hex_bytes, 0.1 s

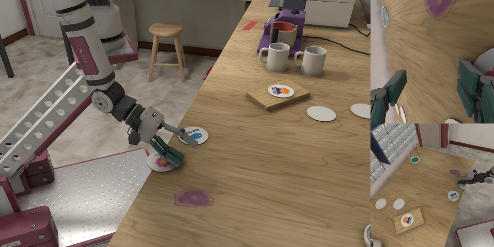R -12 577 694, 80 54 -26, -51 84 17, 68. Camera 630, -1 58 82, 100 2 0

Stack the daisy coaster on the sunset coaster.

7FA84C7488677FC8066F2
